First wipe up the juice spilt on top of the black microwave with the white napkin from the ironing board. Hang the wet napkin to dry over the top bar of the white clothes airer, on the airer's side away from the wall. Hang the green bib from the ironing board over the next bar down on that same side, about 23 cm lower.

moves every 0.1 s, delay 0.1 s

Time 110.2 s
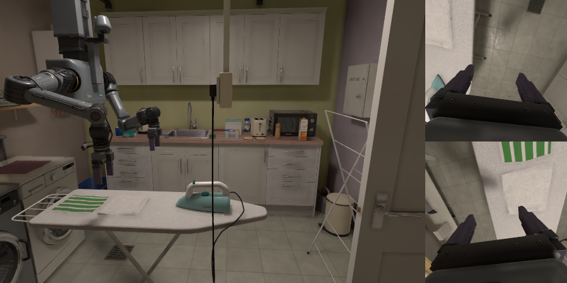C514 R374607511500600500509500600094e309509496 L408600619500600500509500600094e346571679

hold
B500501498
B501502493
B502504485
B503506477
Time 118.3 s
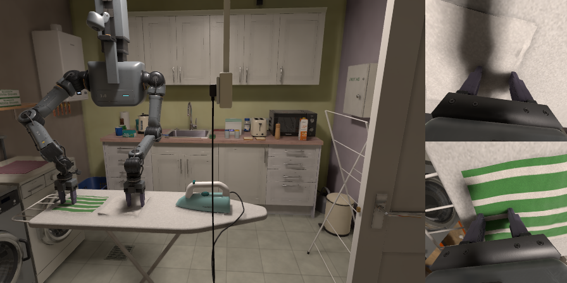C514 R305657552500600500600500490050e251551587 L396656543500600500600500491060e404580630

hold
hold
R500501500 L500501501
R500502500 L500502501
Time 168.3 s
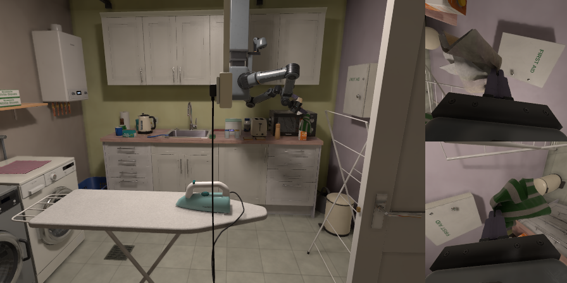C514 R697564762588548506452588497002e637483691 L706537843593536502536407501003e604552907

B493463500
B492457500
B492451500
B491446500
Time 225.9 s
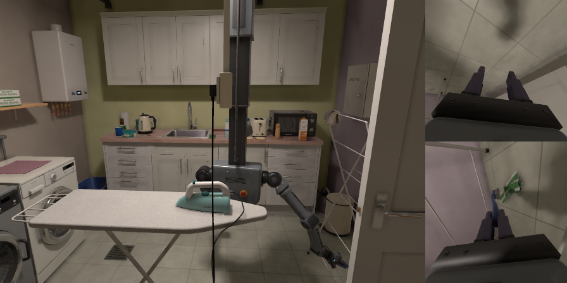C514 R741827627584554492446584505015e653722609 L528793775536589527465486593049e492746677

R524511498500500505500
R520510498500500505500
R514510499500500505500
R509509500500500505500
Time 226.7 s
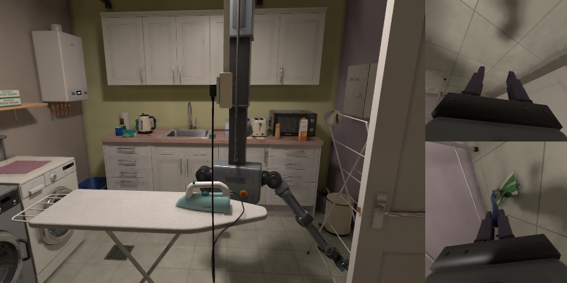C514 R751835627576564493436577506015e653728628 L528793775536589527465486593049e492746677

hold
hold
R497505500500500501500e500502510
R500504500e499503518
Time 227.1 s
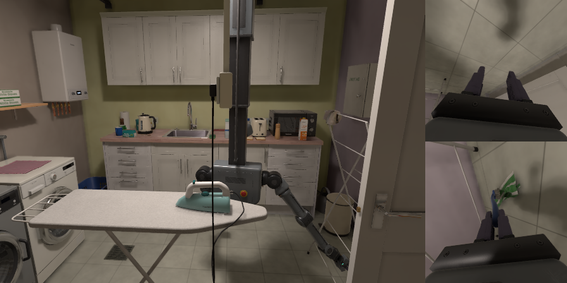C514 R750836626576565493435576506015e653729630 L528794775536589527465486593049e492747677

R504498501e500502513
Re500500504
hold
hold
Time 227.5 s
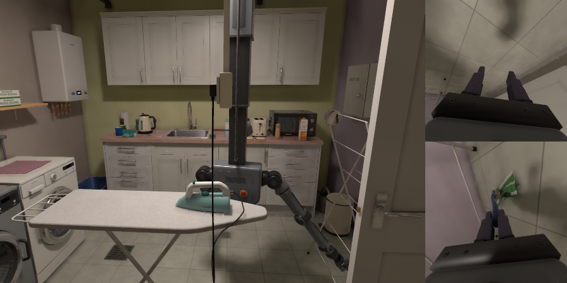C514 R751835627576565493435576506015e653729633 L529793775536589527465486593049e492746677

R500500499
hold
hold
hold
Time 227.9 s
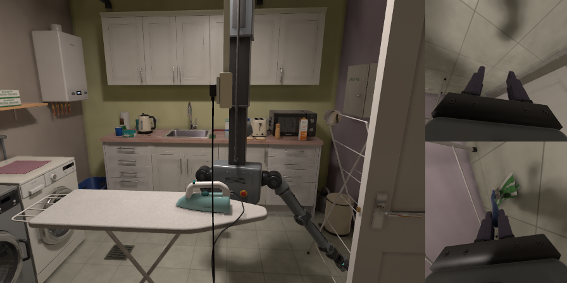C514 R751835626576565493435576506015e653729634 L528794775536589527465486593049e492746677

hold
R499501500500500500500
Re502499500
R500500500
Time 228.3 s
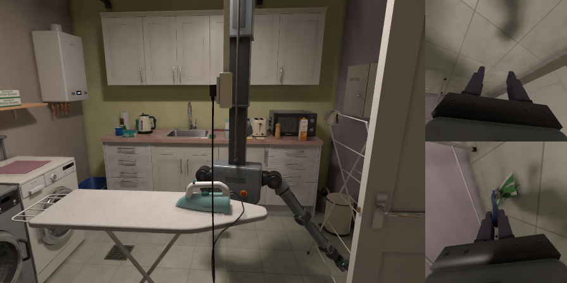C514 R751836626575565493435576506015e653729634 L528794775536589527465486593049e492746677

hold
hold
hold
R496502497500500501500
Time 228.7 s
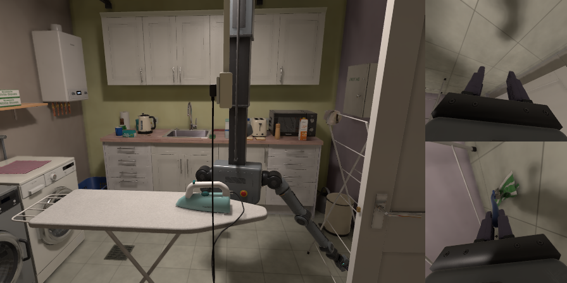C514 R751836626575565493435576506015e654729634 L528794775536589527465486593049e492746677

R494501499
R492498501500500502500
R488497502500500503500
R485497503500499503500e513481477
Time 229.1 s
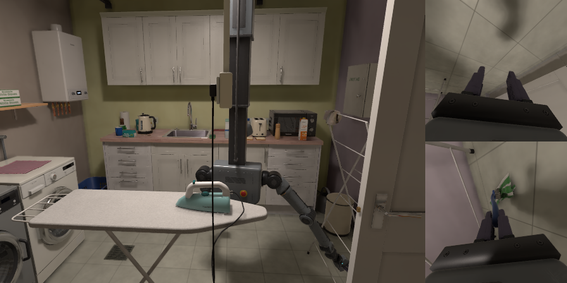C514 R747835626573568493433574506015e661720624 L528794775536589527465486593049e492746677

R483499503501500504500
R481499502501500505500
R480497503500500505500
R481496503500500505500 L500500500
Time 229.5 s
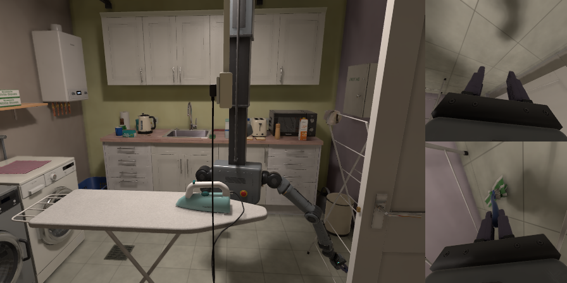C514 R739834628569572493428569506015e665713616 L528794775536589527465486593049e492746677

R482495503501500505500
R483495502501500505500
R484495502500500505500
R488497502500500504500
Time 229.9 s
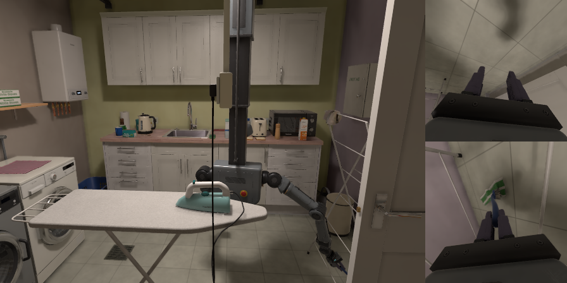C514 R731832629563577494423564507015e669705613 L528794775536589527465486593049e492746677

R493498501500500503500
R496499501
hold
hold
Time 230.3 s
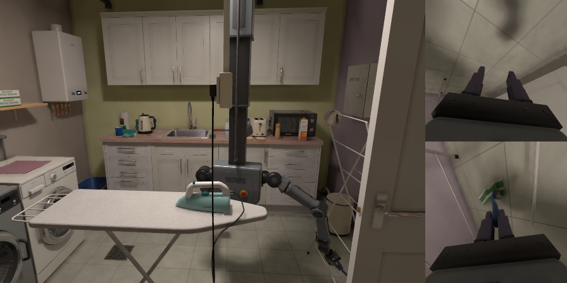C514 R729831629561579494422562507015e670704612 L529794775536589527465486593049e492746677

hold
hold
R501502498
R502504496501500501500
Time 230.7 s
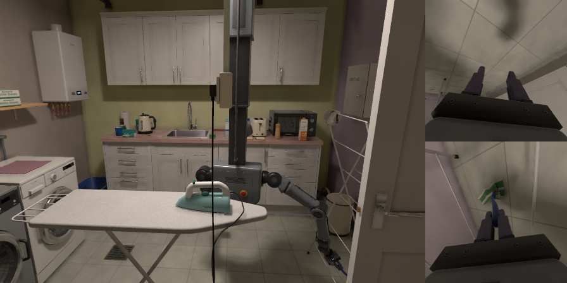C514 R730832629562579494422562507015e670704612 L528794775536589527465486593049e492746677

hold
hold
hold
hold
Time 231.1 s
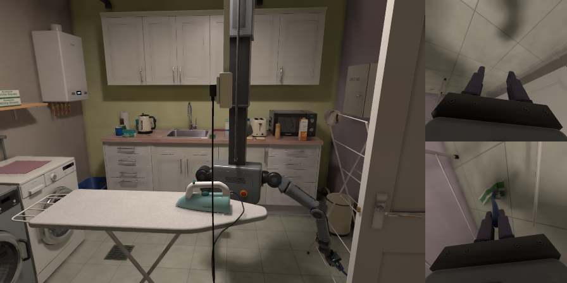C514 R730832628562578494422562508014e669704612 L528794775536589527465486593049e492746677

R497502500500500503500
R495501500500499504500
R491500500500499506500
R486498501501500508500
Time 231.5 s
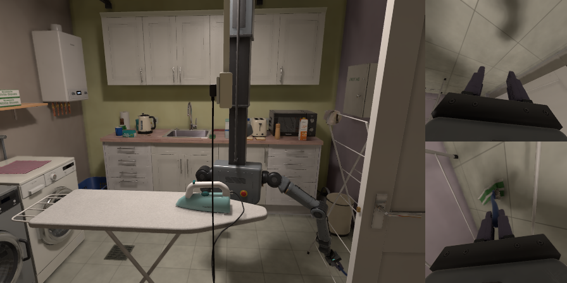C514 R729831629560580495421560507014e670703612 L529794775536589527465486593049e492746677

R483498501501500509500
R483498501500500509500
R487499501500500507500
R491500501500500506500
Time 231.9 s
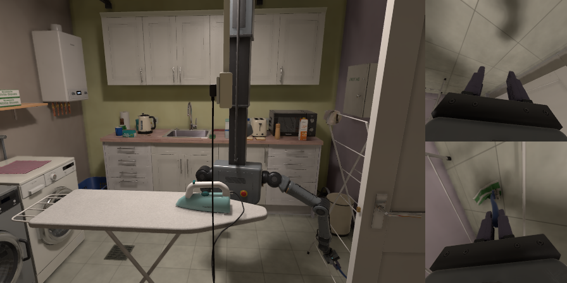C514 R724829629553584495416554508015e673697611 L529794775536589527465486593049e492746677

hold
hold
hold
R493501500500500505500
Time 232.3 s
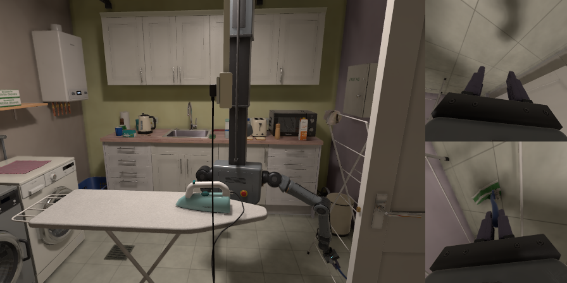C514 R723829629552585495415553508015e673697611 L529794775536589527465486593049e492746677

R491499501501500508500
R488497502501500512500
R485495502501500515500
R484495502501500517500
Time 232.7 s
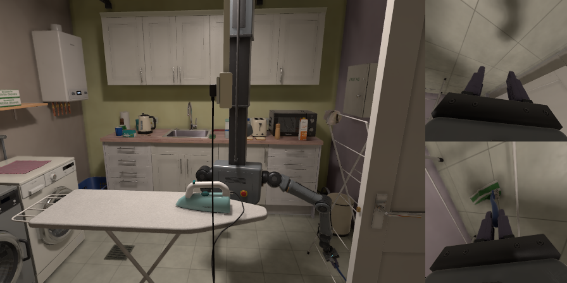C514 R720826630542591496410542508015e676691612 L529794775536589527465486593049e492746677

R486496502501500517500
R487498502501500514500
R489500501501500510500
hold
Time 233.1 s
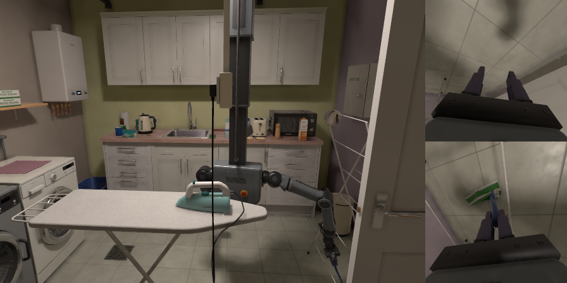C514 R717824631527596498404527509015e678686614 L529794775536589527465486593049e492746677

R494502500500500505500
R495503500500500504500
hold
hold
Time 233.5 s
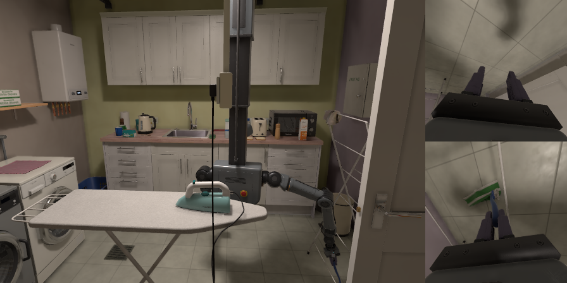C514 R717824631525597498404526509015e678686614 L529794775536589527465486593049e492746677

R495498499
R495492500
R498481501500500500500
R499472501500500498500
